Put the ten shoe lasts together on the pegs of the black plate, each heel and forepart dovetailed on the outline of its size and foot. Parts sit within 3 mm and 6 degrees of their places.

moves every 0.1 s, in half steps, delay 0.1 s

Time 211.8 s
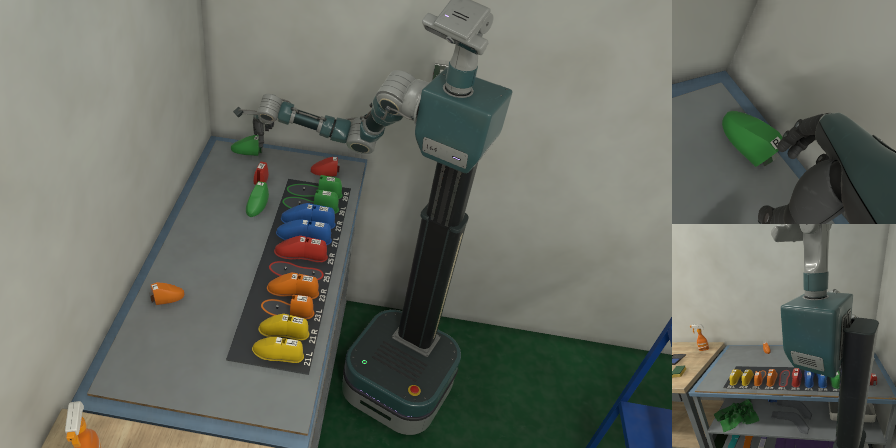C543 R455846739498600501483499598061t515508624i524584625m506584625r490540566l479539560e542810695

R481504553501536496500
R484508550501536496500
R487512540501530498500
R492516527503520499500
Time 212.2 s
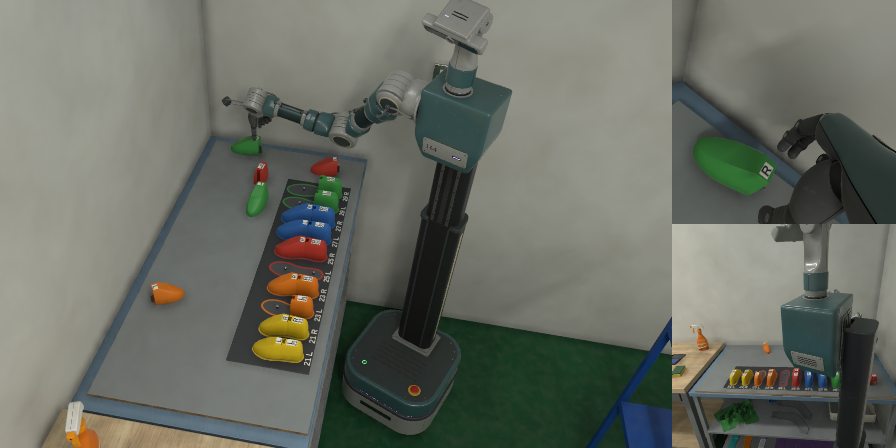C543 R451848750501600501511499599061t515508624i524584625m506584625r490540566l479539560e528804696

R498510512
R501502503502502501500
hold
R501498496500500500500
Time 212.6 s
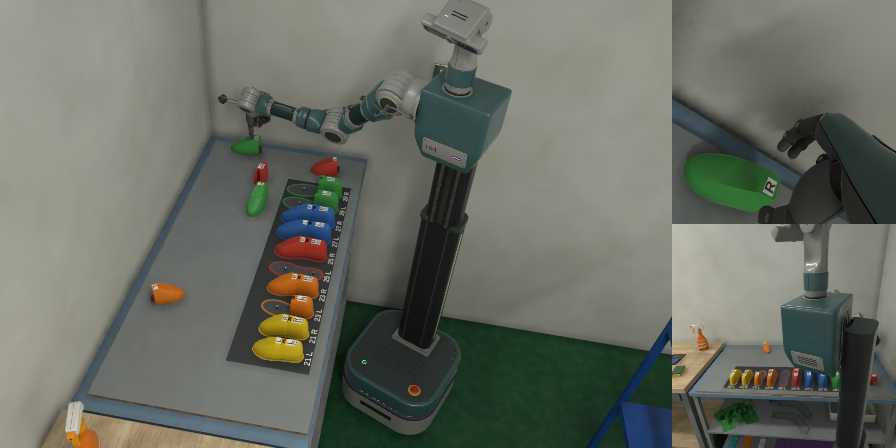C543 R450850754501600502520498598061t515508624i524584625m506584625r490540566l479539560e523801696

R501502496
R503522497498500499500
R506544496496502499500
R504552495
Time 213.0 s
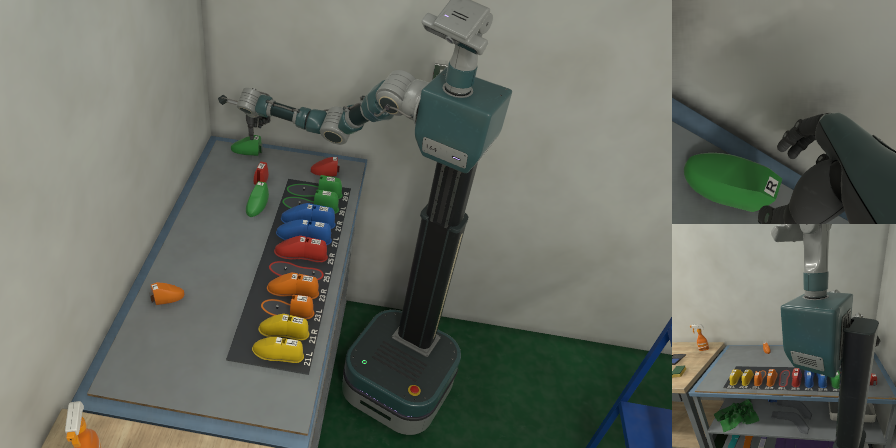C543 R450852754502600501520498598061t515508624i524584625m506584625r490540566l479539560e522801695

R501548496t500503500i500497500m500497500
R503536497t500508500i500492500m500491500
R503522497t500512500i500488500m500488500
R503510497t500511500i500488500m500488500
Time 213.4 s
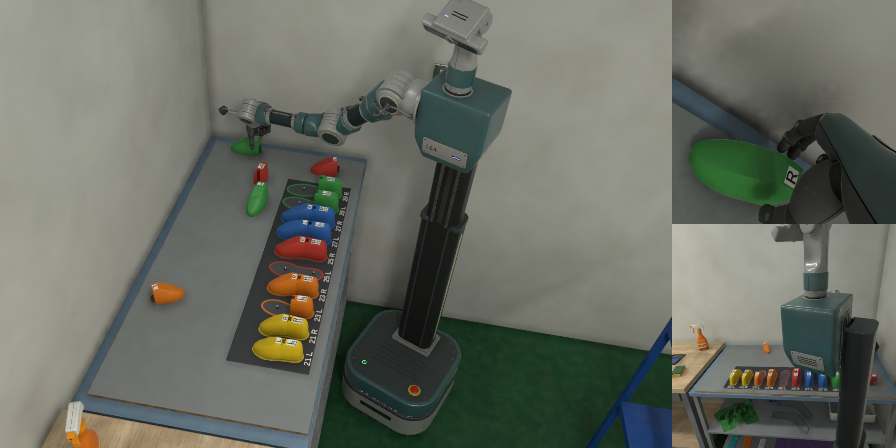C543 R450863754502600500521499598055t515511624i524581625m506581625r490540566l479539560e520802693

Rt500511500m500489500
Rt501504499i500498499m500498499
Rt502519496i499493498m500493497r500501498l500501498
R503498499t503532490i498487496m499488494r500500497l501500497
